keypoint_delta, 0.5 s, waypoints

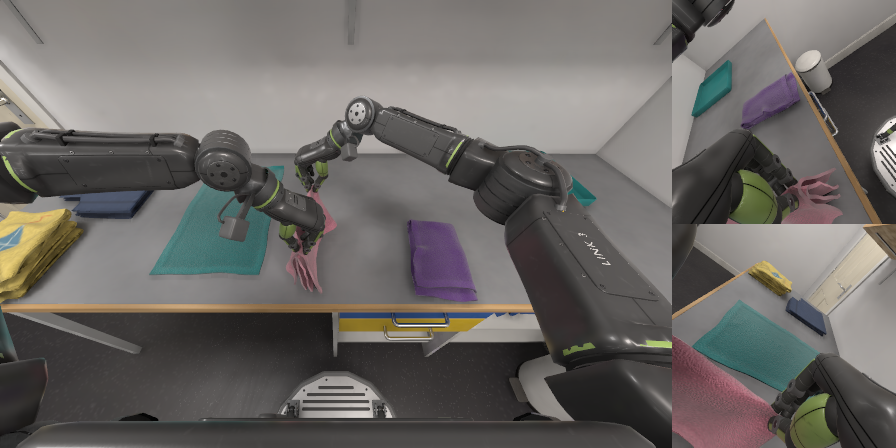R -69 379 461, -12 99 0, -98 -12 13, 1, tips 16 32 124, 21 48 125, 4 48 126, -13 47 122, -28 49 110. L -65 378 267, -10 100 0, -98 -10 -15, 2, tips 13 -31 124, 21 -48 125, 3 -49 126, -13 -47 122, -28 -49 110. Base. Head 0 49. Camera 1351, 0 75 66, 100 0 0

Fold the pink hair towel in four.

R530517500426485499430473500t506544476i497475486m502486492r500500500l500500500 L530517499434476500422485498t508456477i497525486m502514492r500500500l500500500 B500500500 E500500
